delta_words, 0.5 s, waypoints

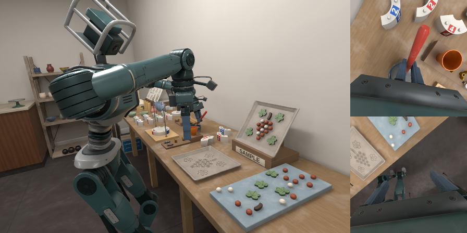R 17 216 612, 0 100 0, 0 0 -100, 110. L 138 431 1378, 21 96 -20, -70 1 -71, 13. Base. Camera 528, -2 27 96, 100 8 0

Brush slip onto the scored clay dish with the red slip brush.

R right 0 L left 3 up 66 near 74 tipaway 1 ccw 9 tipleft 3 close 13 B500500500
